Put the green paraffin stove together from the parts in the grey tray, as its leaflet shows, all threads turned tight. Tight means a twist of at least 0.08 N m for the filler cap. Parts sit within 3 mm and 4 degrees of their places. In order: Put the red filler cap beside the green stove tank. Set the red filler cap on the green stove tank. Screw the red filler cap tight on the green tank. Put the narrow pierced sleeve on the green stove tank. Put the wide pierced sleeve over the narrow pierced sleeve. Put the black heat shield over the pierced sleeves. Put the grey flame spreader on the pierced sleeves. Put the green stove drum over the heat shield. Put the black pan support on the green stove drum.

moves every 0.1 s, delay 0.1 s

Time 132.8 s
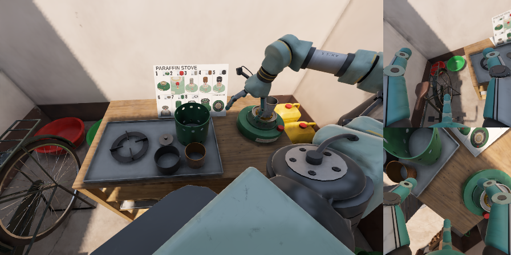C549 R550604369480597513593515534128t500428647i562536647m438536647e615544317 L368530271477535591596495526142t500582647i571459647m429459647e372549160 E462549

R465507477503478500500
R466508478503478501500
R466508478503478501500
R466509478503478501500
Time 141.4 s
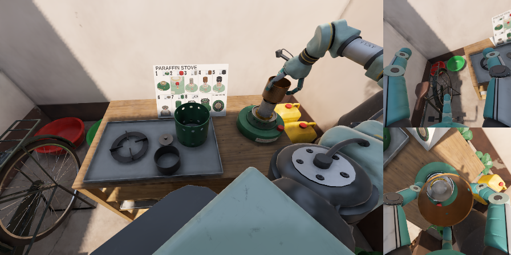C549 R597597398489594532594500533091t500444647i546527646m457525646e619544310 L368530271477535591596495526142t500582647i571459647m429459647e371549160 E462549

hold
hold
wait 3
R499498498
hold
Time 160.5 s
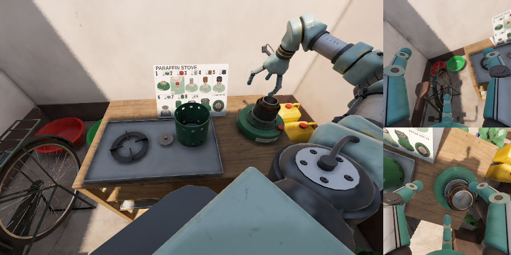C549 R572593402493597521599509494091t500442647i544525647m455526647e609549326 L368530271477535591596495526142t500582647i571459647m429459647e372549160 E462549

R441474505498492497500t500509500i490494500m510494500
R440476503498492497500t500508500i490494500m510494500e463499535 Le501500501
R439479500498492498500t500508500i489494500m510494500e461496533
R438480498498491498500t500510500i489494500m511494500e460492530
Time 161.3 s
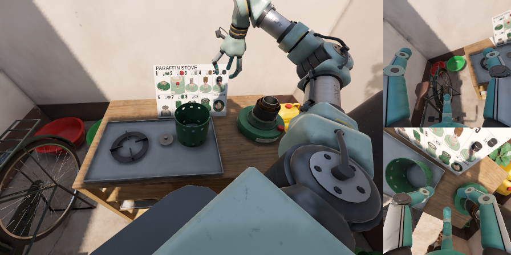C549 R530581401495599515599503514047t500466647i526515647m474515647e583547348 L368530270477535591596495526142t500582647i571459647m429459647e372550160 E462549

R439495482497492498500t500507498i489493496m512493496
R439498480497491498500t500503499i497498499m503498499
R441502477498491498500t500510498i493496498m507496498
R442506475498491498500t500501501i506504502m494503502
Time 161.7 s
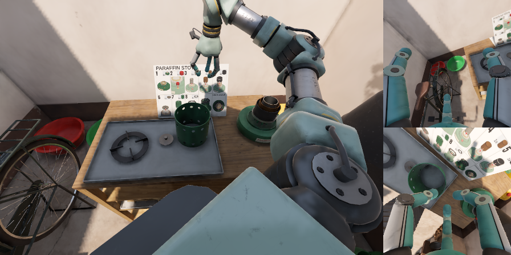C549 R508580394497599511597501524032t500473645i519511645m481511645e568545354 L369530270477535591596495526142t500582647i571459647m429459647e372550160 E462549

R443511473498492499500
R445514472497492499500
R448520471497492499500
R451526470497491499500t500499500
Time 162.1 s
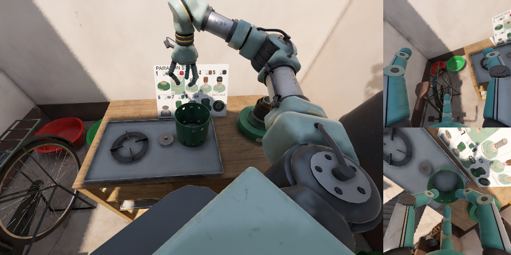C549 R487585384498600508594499534040t500472647i524514646m476514646e553547358 L369530270477535591596495526142t500582647i571459647m429459647e372550160 E462549

R455533471498491499500
R460539474498491499500
R466546477497492499500
R472551480497492499500
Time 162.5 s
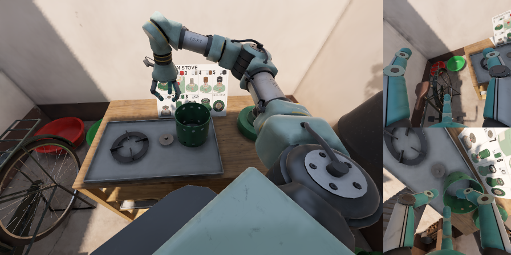C549 R472599374499600505590499545041t500471646i524514646m476514647e540555359 L369530270477535591596495526142t500582647i571459647m429459647e372550160 E462549

R480556485497492500500
R487559490498492500500
R493561494498493500500
R497561497499494500500e493539492
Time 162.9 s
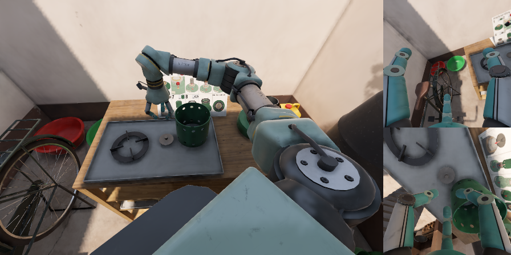C549 R465621370500600501585499553041t500471646i524514646m476514647e535567357 L369530270477535591596495526142t500582647i571459647m429459647e372550160 E462549

R500557499e495538491
R501550500
R502541500
R501532499
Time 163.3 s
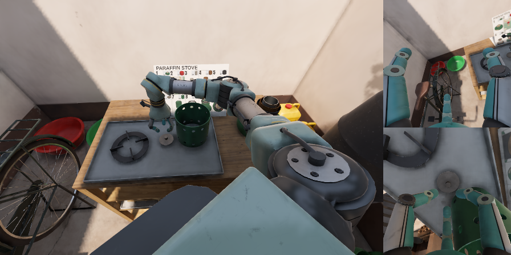C549 R465641370500600500583500556041t500471646i525514646m476514647e534579354 L369530270477535591596495526142t500582647i571459647m429459647e372550159 E462549

R502519499
R501507499500500500500
hold
hold
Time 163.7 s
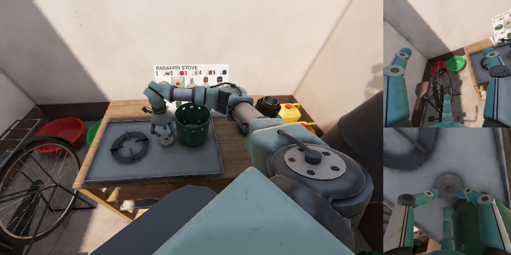C549 R465646370500600500583500556041t500471646i525514646m476514647e534582353 L369530270477535591596495526142t500582647i571459647m429459647e372550160 E462549

hold
R502499500
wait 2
R503499501
hold
R503499501
hold
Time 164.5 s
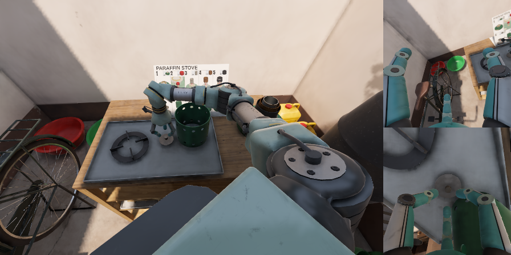C549 R465646370500600500583500556041t500471646i525514646m476514647e534582353 L369530270477535591596495526142t500582647i571459647m429459647e372550160 E462549

hold
hold
R501508500t500505500i496498500m504498500
R501517501
R501524501t500505500i496498500m504498500
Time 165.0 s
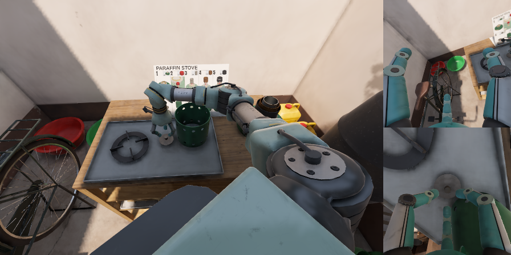C549 R466649371500600500583500555035t500475646i522513646m478513647e534584353 L369530270477534591596495526142t500582647i571459647m429459647e372550160 E462549

R501522501500500501500t500505500i496498500m504498500
R501517500t500505500i496498500m504498500
R501512499t500505500i496498500m504498500
Rt500505500i496497500m504497500
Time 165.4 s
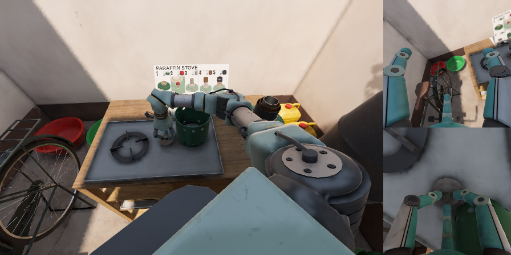C549 R465656371500600500583500555025t500481646i518511646m482510647e533587351 L369530270477535591596495526142t500582647i571459647m429459647e372550160 E462549

Rt500505500i496497500m504497500
R501499500t500505500i496497500m504497500
Rt500503500i496498500m505498500
Rt500499500i496498500m505498500
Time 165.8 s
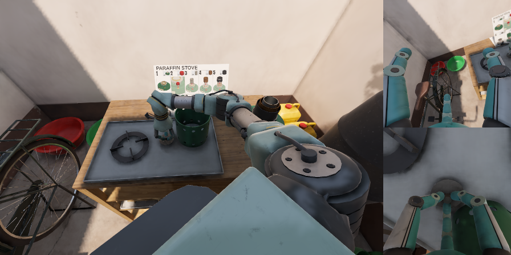C549 R465657371500600500583500555015t500485647i514508647m487508648e533588351 L369530270477534591596495526142t500582647i571459647m429459647e372550160 E462549

Rt500504498i496498498m505498497
R502499500t500509495i490494494m510494493
Rt500514493i485491490m516491489
Ri484491490
Ri485491491m515491491
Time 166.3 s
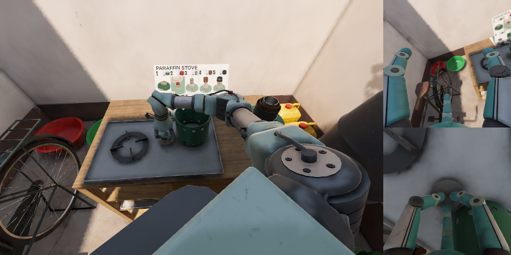C549 R466657371500600500583500555012t500487646i513507646m488507646e533588351 L369530270477535591596495526142t500582647i571459647m429459647e372550159 E462549

hold
R501498499
R500497499
hold
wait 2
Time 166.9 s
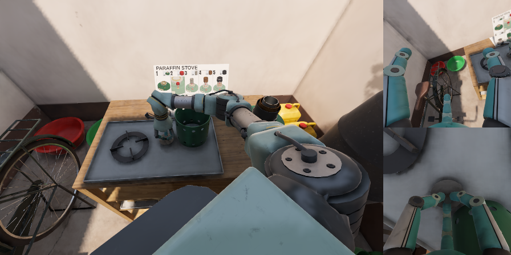C549 R465656371500600500583500555012t500487646i513507646m488507646e533588351 L369530270477535591596495526142t500582647i571459647m429459647e372550159 E462549

R502485499
R502470499
R502454500
R501447499e500475509
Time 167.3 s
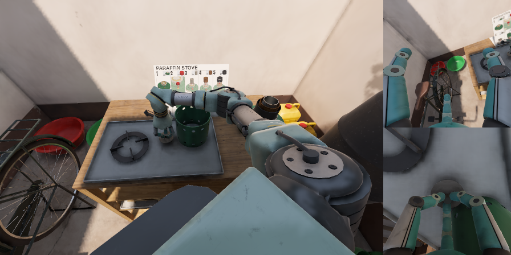C549 R465648371499600500583500556012t500487646i513507646m488507646e534583353 L369530270477535591596495526142t500582647i571459647m429459647e372550159 E462549

R501441500
R502437499
R507436501
R515439502499501500500
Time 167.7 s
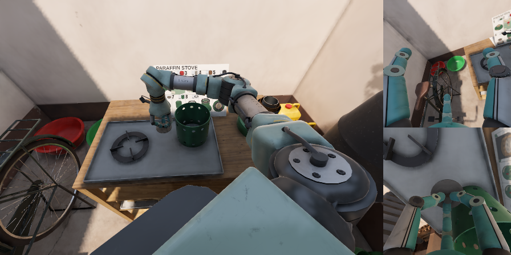C549 R466626371499600501583500555012t500487646i513507646m488507646e536571357 L369530270477535591596495526142t500582647i571459647m429459647e372550159 E462549

R531449505499502500500
R547461509500503500500
R559473511500504500500
R563479512500504500500
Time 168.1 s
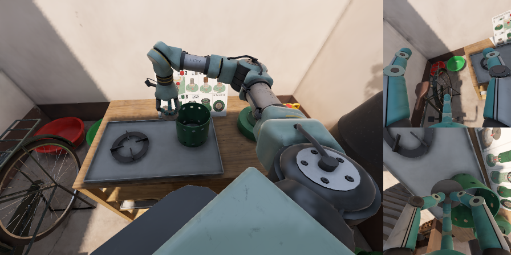C549 R480611374499600501585500553012t500487646i513507646m488507646e549561358 L369530270477534591596495526142t500582647i571459647m429459647e373550159 E462549

R564483512499504500500e550490492
R563485513500503500500e549492489 Le500498501
R563487512500503499500e548494486
R563489512500503499500e546493484
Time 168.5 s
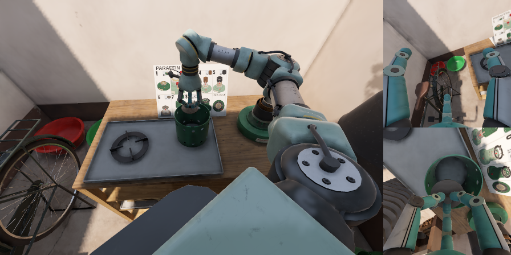C549 R503606378499600500587501549012t500487646i513507646m488507646e569558353 L369530270477535591596495526142t500582647i571459647m429459647e372549159 E462549

R564490512500503500500e545490482
R565491512500503500500e544492479
R565492512500504500500e541493478
R565493512e537493478
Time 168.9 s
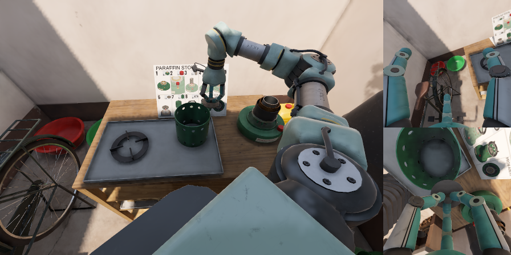C549 R526603383499600500589501545012t500487646i513507646m488507646e586555346 L369530270477535591596495526142t500582647i571459647m429459647e372549159 E462549

R564494512500504500500
R563494512500503500500
R564495511500504499500
R564496512500503499500
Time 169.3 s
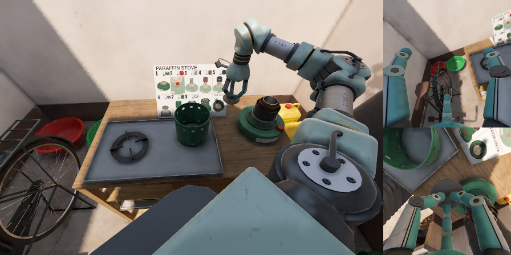C549 R549601388499600500591501541012t500487646i513507646m488507646e598552337 L368530270477535591596495526142t500582647i571459647m429459647e372549159 E462549

R564497511500503500500
R564498512501503500500
R564499511501504500500
R562500511
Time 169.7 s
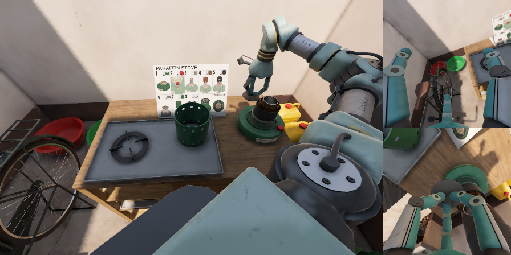C549 R573601393499600500593501538012t500487646i513507646m488507646e605551330 L368530270477535591596495526142t500582647i571459647m429459647e372549159 E462549

R557501510500503499500
R550503509500503499500
R540505507
R530506505501502500500
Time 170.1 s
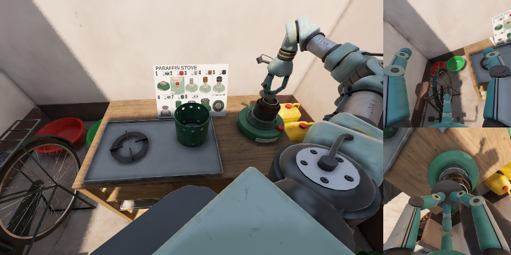C549 R592603397499600500594501534012t500487646i513507646m488507646e607550328 L368530271477535591596495526142t500582647i571459647m429459647e372549159 E462549

R517504502i485491490m514490491
R508501499
hold
R500498498
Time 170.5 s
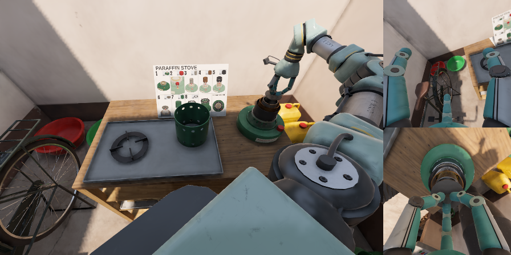C549 R596604398499600501594501533012t500487646i512507646m487506646e607550328 L368530271477535591596495526142t500582647i571459647m429459647e372549159 E462549

hold
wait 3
R498498498
hold
R498498498
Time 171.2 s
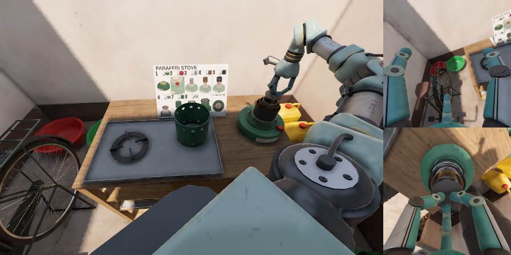C549 R596604398499600501594501533012t500487646i512507645m487506646e607550328 L368530270477535591596495526142t500582647i571459647m429459647e372549159 E462549

Ri486490491m515491491
hold
hold
R500504499499500500500
